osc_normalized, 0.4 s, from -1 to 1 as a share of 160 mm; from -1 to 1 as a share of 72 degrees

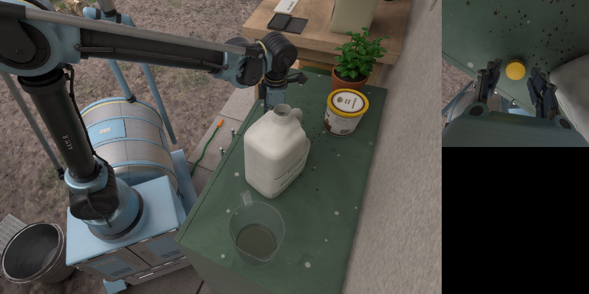R 219 601 45, 0 1 -100, 96 -29 -1, 65. Camera 761 313 712, -59 11 -80, 31 95 -9

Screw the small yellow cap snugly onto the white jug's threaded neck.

[0.001, 0.001, -0.099, -0.006, 0.002, 0.000, -0.03]
